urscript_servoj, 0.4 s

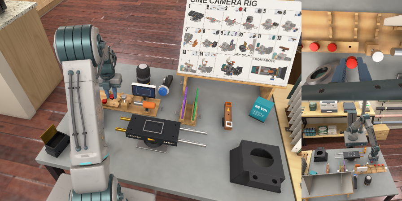R joints -19 34 -1 98 1 48 11, 561 169 92, 0 0 -100, 12 -99 0, 24. Torso joints 579. Base. Camera -112 -196 795, 68 18 -71, 23 -97 -2
servoj([-0.3371, 0.5929, -0.0169, 1.7161, 0.0145, 0.8301, 0.1968])
rq_move(201)
set_torso([0.579])
set_base([0.000, 0.000, 0.0000])

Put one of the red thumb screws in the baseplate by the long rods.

servoj([-0.1950, 0.3299, 0.0824, 1.9298, -0.0392, 0.8815, -0.2718])
rq_move(255)
set_base([0.000, 0.000, -0.0002])
